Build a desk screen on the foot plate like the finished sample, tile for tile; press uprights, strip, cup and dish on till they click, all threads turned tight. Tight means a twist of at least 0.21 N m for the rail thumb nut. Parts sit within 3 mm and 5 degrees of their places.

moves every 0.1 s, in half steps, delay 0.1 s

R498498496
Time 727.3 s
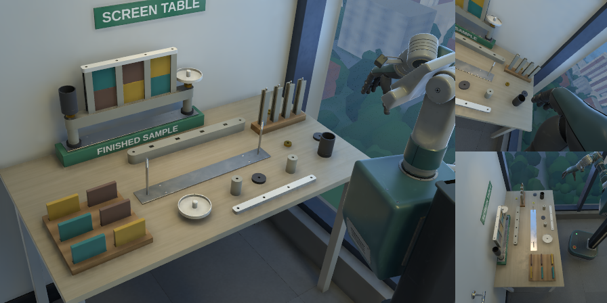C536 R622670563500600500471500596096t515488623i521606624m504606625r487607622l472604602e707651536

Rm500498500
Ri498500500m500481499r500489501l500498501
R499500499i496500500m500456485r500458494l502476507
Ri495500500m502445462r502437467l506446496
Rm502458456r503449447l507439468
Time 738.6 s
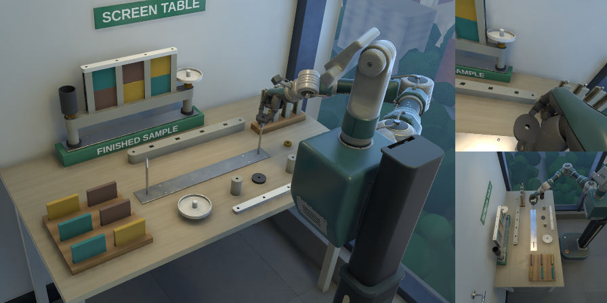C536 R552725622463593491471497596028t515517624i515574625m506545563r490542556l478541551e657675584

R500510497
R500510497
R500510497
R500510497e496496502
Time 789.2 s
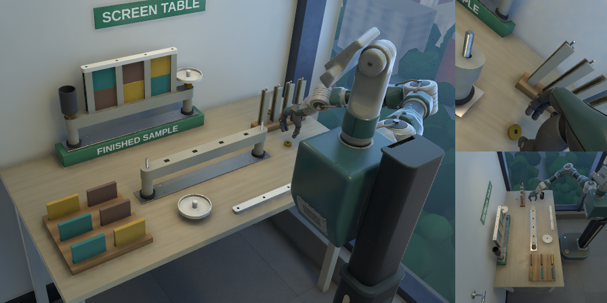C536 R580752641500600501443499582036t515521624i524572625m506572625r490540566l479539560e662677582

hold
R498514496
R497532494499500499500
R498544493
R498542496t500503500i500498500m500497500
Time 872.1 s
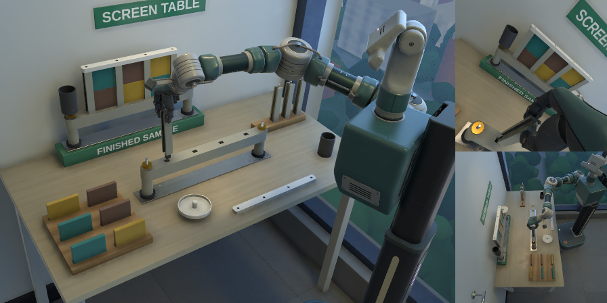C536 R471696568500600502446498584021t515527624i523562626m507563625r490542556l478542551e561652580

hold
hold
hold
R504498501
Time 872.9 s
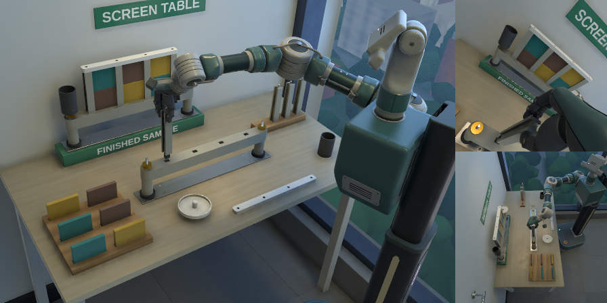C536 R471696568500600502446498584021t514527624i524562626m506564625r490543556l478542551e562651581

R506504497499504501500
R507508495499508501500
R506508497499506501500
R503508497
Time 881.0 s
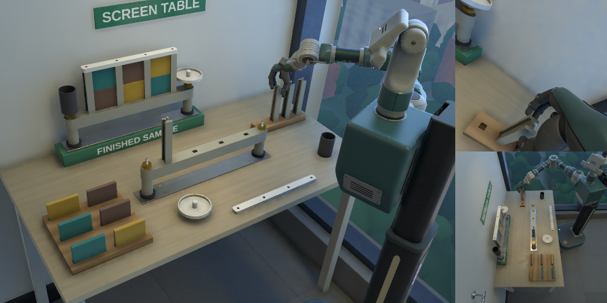C536 R568725673498600502443497582033t515522624i524571625m506571626r490540566l479539560e663670629

R500504497t500503500i500495500m500495500
R500502497t500503500i500495500m500495500
R500502497t500504500i500495500m501495500
Rt500501500i500495500m501494500
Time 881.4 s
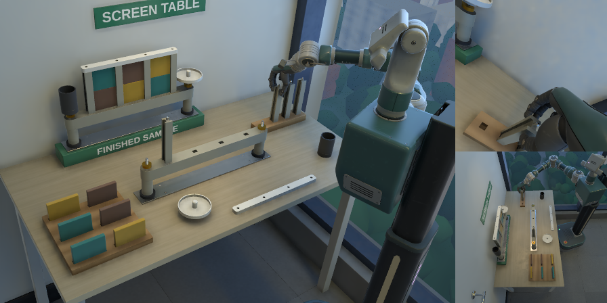C536 R568726673498600503443497582024t515526624i524565625m506565626r490540566l479539560e663670629

Rt500502500i500499500m500498499
Rt500510498i499497499m499496498r500501498l500500498
Rt501517496i499495498m499495497r500500497l501500497
R501496496t501518495i499493498m500493497
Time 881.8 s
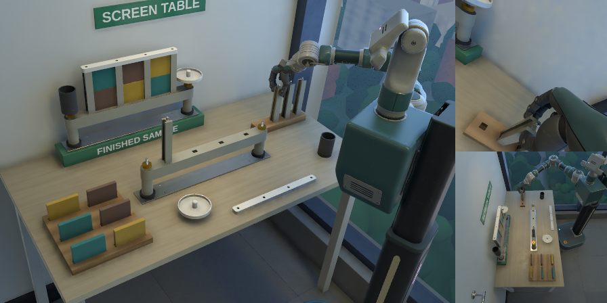C536 R568726673498600503443497582023t515526625i524564626m506563625r490540565l479539559e663670629

R501478496t502518495i499491497m500491496r500500497l501501497
R498452496r500500497
R493430490l500500498
R485422478r500500497l500500498
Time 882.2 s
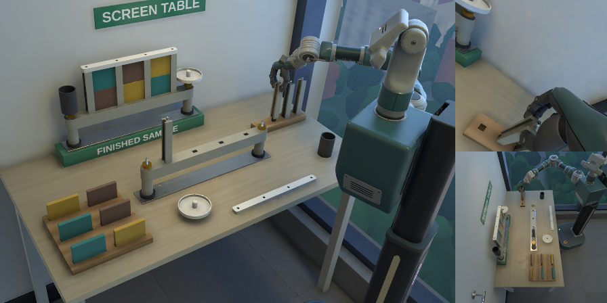C536 R568720672498600502443497582021t515527624i524563625m506563625r490540561l479540555e663669629

R464436453
R445454430r500501497l500501498
R434470418e447478511
R433476414e441482511
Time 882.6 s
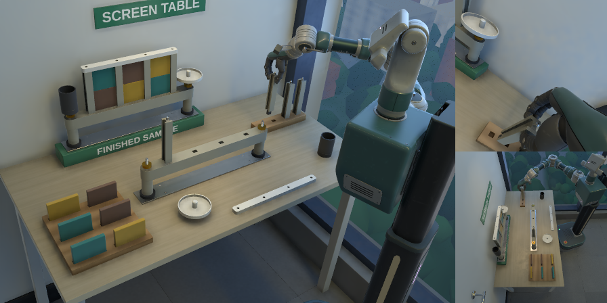C536 R561709664498600502443497582021t515527624i524563625m506563625r491540558l479540553e658667630

R434478412499500499500m499491497r499501499l500501499e437486510
R434482412e431486507
R433482414e424484503
R433480414r500501499l500501499e419484499
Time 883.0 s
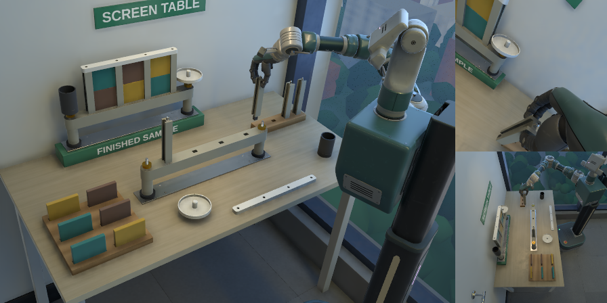C536 R545704644499600502443498582021t515527624i524563625m506563625r490542557l478541552e644663632

R433480414e418482495
R433480414
R433480414
R434480412
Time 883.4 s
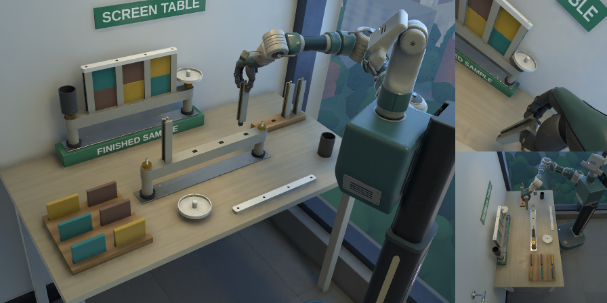C536 R530700627499600502443498582021t515527624i524563625m506563625r490542556l478542551e627659631

R433480414
R433480414
R433480414499500499500
R434480412
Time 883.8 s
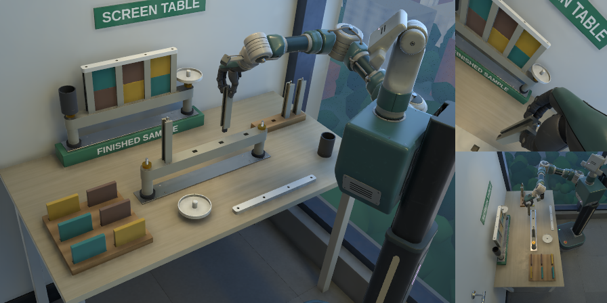C536 R516696609499600502443498582021t515527624i524563625m506563625r490542556l478542551e607655625

R434480412
R434482415
R434484415
R440488420
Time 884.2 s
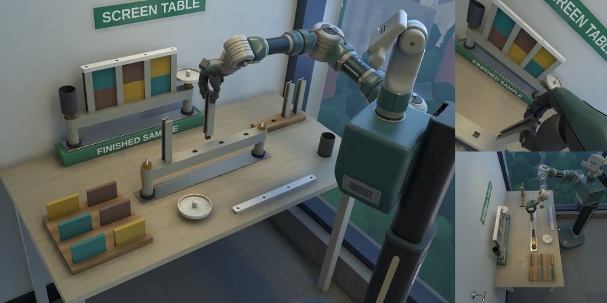C536 R503693594500600501443499582021t515527624i524563625m506563625r490542556l478542551e589652615

R459506444
R479524470
R493522490
hold
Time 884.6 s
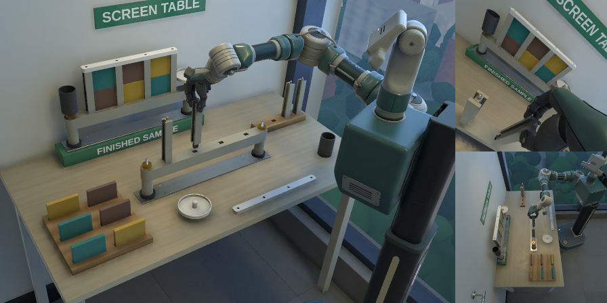C536 R494694582500600502443499582021t515527624i524563625m506563625r490542556l478542551e579651606

hold
hold
hold
R501504499
R501510499
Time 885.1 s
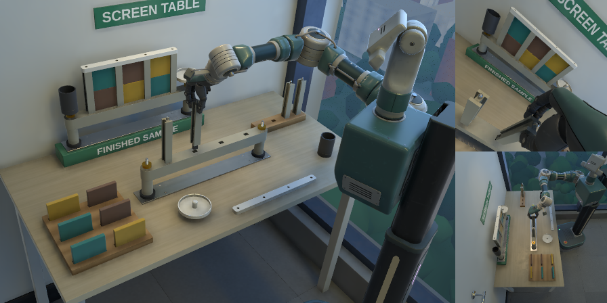C536 R494695582500600501443499582021t515527624i524563625m506563625r490542556l478542551e578652606

R500510500501498499500
R499508499
R500506497
R501508496
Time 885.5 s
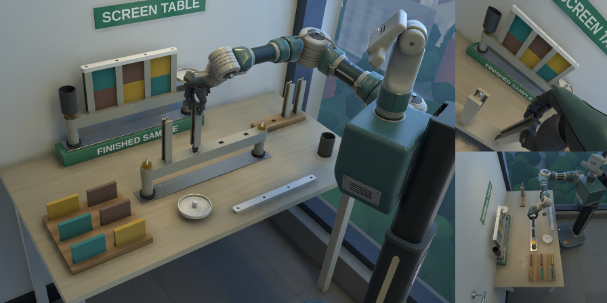C536 R493697582500600502442499581021t515527624i524563625m506563625r490542556l478542551e578653606

R501510496
R500510497
R500510497
hold
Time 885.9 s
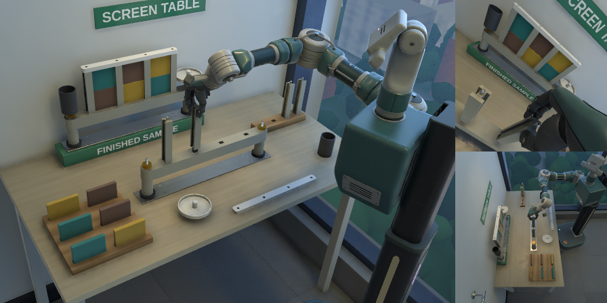C536 R493699582500600502442499581021t515527624i524563625m506563625r490542556l478542551e578654606

hold
hold
hold
R501506499t502528490i498487496m500487494l501499500
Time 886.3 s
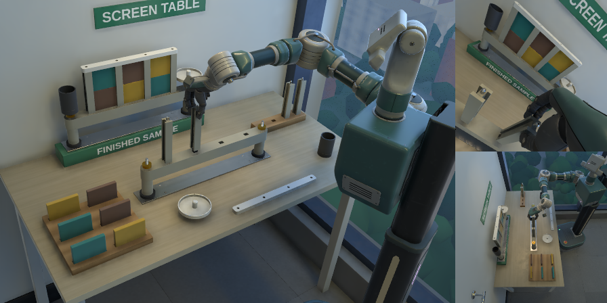C536 R493700582500600502442499581021t515527624i524563625m506563625r490542556l478542551e578654606

R501516499t504539482i497481493m499481491
R501520499t504539482r500501500
R501518496i497480492m499480490
R501518496t504539482
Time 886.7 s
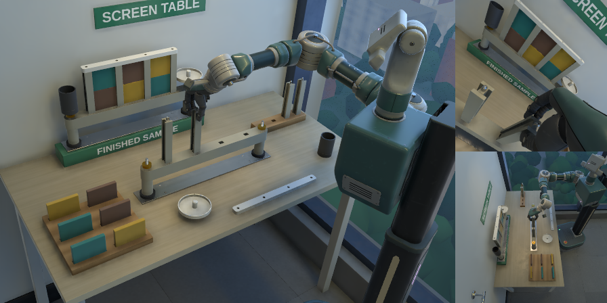C536 R493703582500600502442499581020t515528624i523563625m504563625r490542556l479541551e578656606

R501528496i498479492
R501534499
R501538499
R501538499
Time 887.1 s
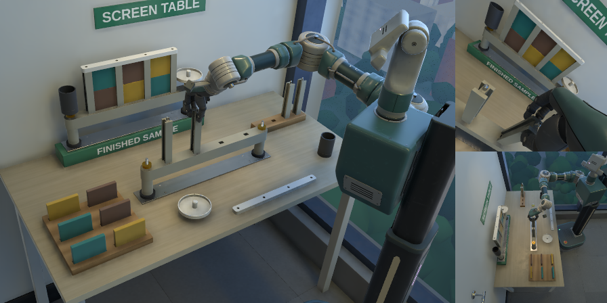C536 R493704582499600502442497581017t513530623i525560625m501564625r490543556l479541551e578656606

Rt508534484i497492496l500501500
R500524500
R502510504
R502498504
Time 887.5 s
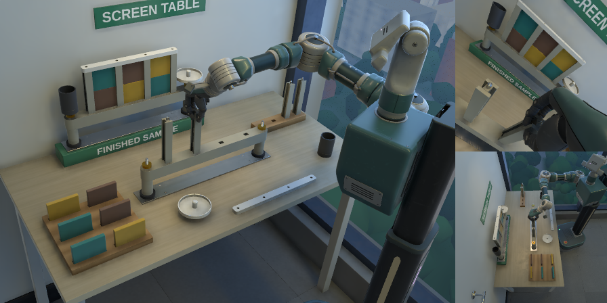C536 R493704581499600503441497581010t512533622i522550621m500567625r490543556l478542551e577657606

R503490506
R504490504
R504490504
hold
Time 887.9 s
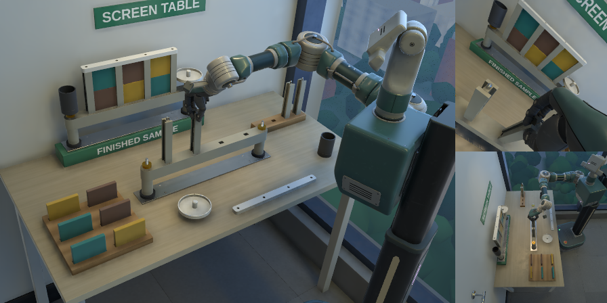C536 R493704581501600502441499580010t512533623i522550621m500567625r490543556l478542551e578656606

hold
R503490506t504518494i499497499m504487496
R503488506t500499500i500499500m500499500
Ri500501500m499500500
R503486506t500499500i500501500m499501500
R503482506t500499500i500503500m499502500
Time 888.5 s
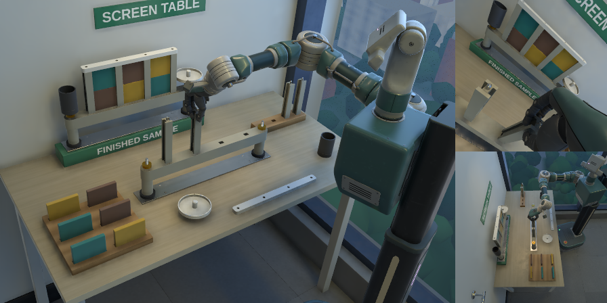C536 R493703581501600502441499581014t511530623i523551622m500568626r490543556l478542551e578656606

R503474506t500501499i500501499m500500499
R504452504t501494500i501510501m500505499r500499502l500499501
R509434511t503489501i502519503m503508500r500497503l500498503
R530440536i500523503m504506500r500497504l501498506
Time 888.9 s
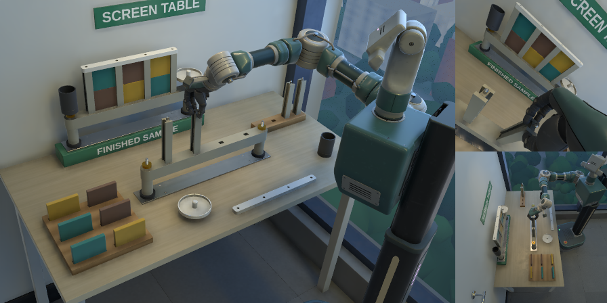C536 R493700581500600502441499581017t511529623i523553621m500569626r490543556l478542551e578653606

R552466559t502495501i499514502m505501500r500499506l500499503
R567494575i499504501r500500505
R571510579m502498500r500499503l500500502
R573518580500502500500r500500502
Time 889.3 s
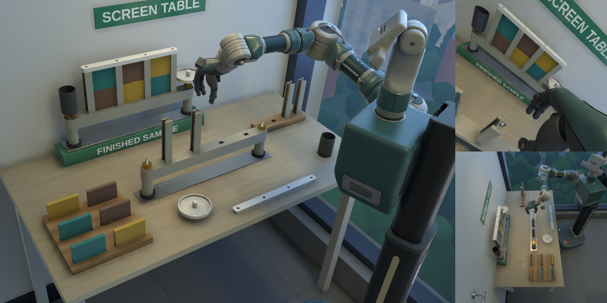C536 R501690590500600502442498581041t514519624i523575625m504575626r490540562l478540556e588650614

R573520580m501499500r500500502
R573520580l500500502
R573518580
R571518582501500501500
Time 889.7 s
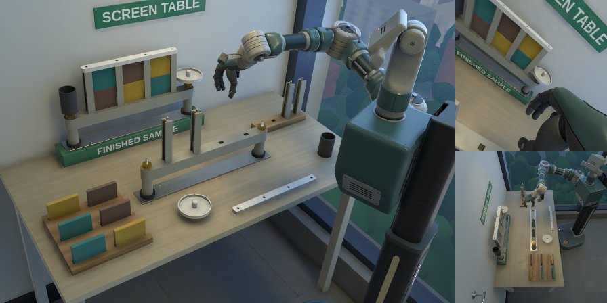C536 R518695610500600502443498582039t514520624i523574625m506573626r490540565l478540558e607653625

R571518582l501499501
R573520580
R571518579
R571518582
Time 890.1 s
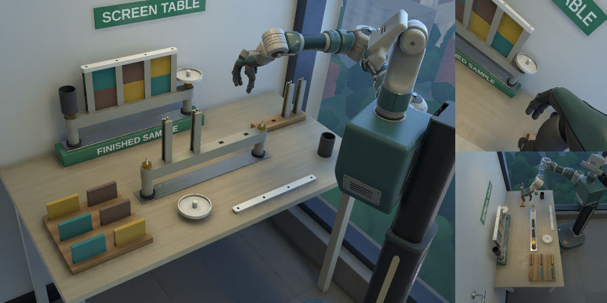C536 R533699628499600502442498582039t514520624i523574625m506573626r490540566l479539560e627658631

R571518582
R573518580
R573518580
R573518580501500501500
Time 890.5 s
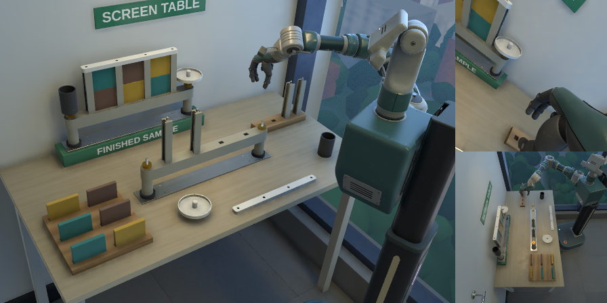C536 R547703643499600502442498582039t514520624i523574625m506573626r490540566l479539560e646663632

R571518582
R571518582
R571518582
R571518579
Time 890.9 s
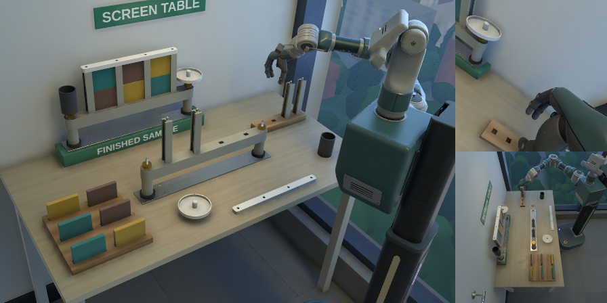C536 R562707661498600502442497582039t514520624i523574625m506573626r490540566l479539560e661666629

R567516575e542504484
R555514559e529500489
R537508539503502500500
R518502519
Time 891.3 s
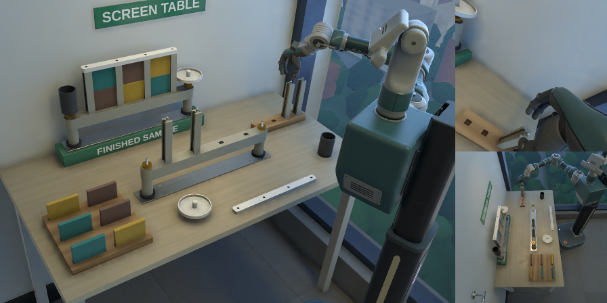C536 R577711678498600502442498582039t514520624i523574625m506573626r490540566l479539560e669668626

hold
R501498499
hold
R501502496
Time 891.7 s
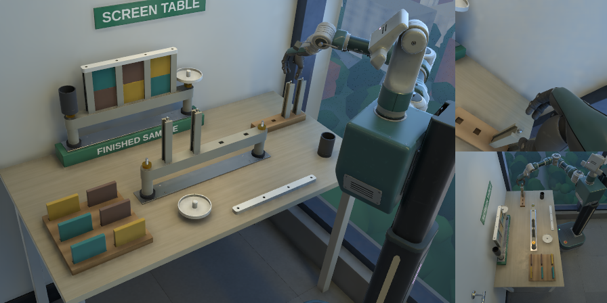C536 R580712682498600503443497582039t514520624i523574625m506573626r490540566l479539560e670668626

R500520494499500501500
R500542494499498501500
R501556496
R501556496t501502500i500498500m500497500
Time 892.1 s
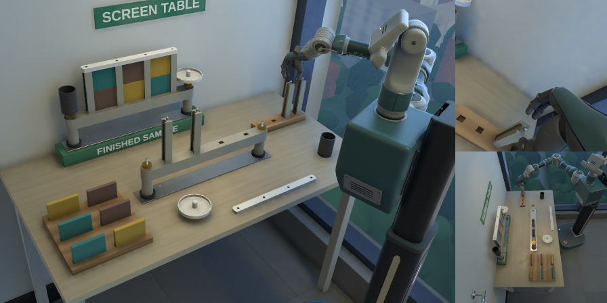C536 R580718681498600502442497582039t514520624i523574625m506573626r490540566l479539560e671669626

R501540496t501505500i500496500m500494500
R500520497i500496500
R500508497t500504500i500496500m500494500
Rt500504500i500496500m500494500
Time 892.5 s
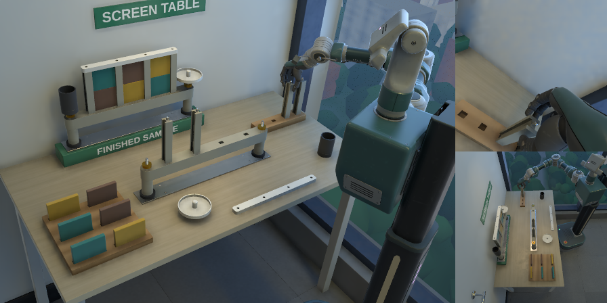C536 R580725681498600502442497582031t515523624i523570625m506568626r490540566l479539560e671670626

R501502496t500504500i500496500m500494500
R500502497t500504500i500496500m500494499
Rt500499500i500496500m500500499
Ri500496500
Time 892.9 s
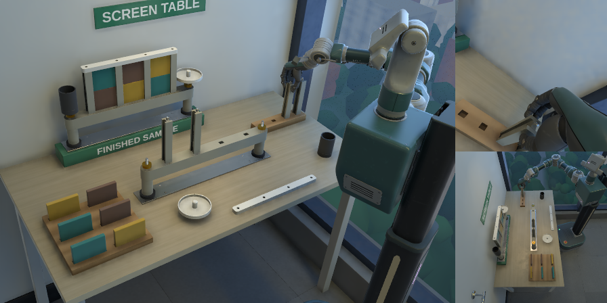C536 R580726681498600502442497582023t515526625i523565625m506563626r490540566l479539560e671671626

Rt500502500i501500500m500499500
Rt500510498i500499499m500495499l500500499
R501496496t501516496i499496498m500492497r500500497l500500497
R501476496t501519495i498492498m499490496
